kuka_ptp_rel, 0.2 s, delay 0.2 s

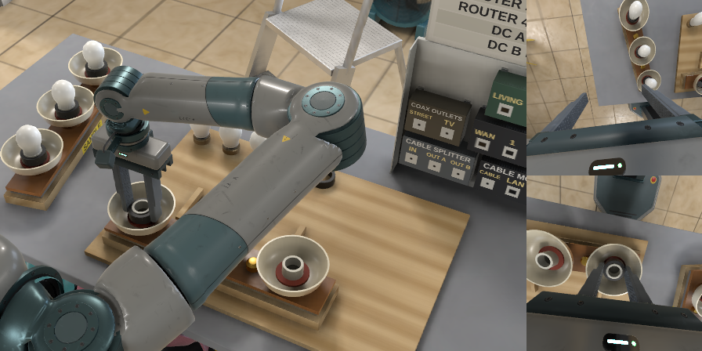R joints 103 24 -97 123 -82 82 98, 456 -44 960, 0 0 -100, 0 100 0, 48. L joints -28 135 37 90 129 -90 25, 564 411 1205, 0 0 -100, 0 -100 0, 128. Torso joints 663. Base. Camera -264 -633 1917, 65 31 -70, 43 -90 -1

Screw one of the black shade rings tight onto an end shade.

R: PTP_REL {A1 0.01, A2 -0.03, A3 -0.01, A4 -0.07, A5 0.00, A6 0.00, A7 0.09}
R: GRIP(62.6)
